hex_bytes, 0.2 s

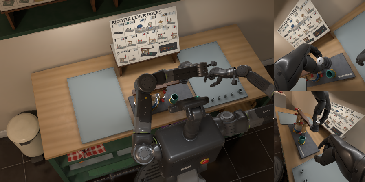R 443 1528 975, -36 93 -12, -82 -25 51, 15, tips 15 26 124, 15 69 125, 7 43 74, -10 41 66, -22 39 60. L 298 1466 990, -4 100 -1, 43 1 -90, 26, tips 15 -26 125, 23 -67 125, 6 -67 126, -10 -41 66, -21 -40 59. Base. Camera 1708, 1 86 51, 100 -1 0

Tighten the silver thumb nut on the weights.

800800800800800800D758008008008008008008008008008008008008008008008007F67FC80C7FBAF9BBA80183380180081D8017F77C9802800800800800800800800800800
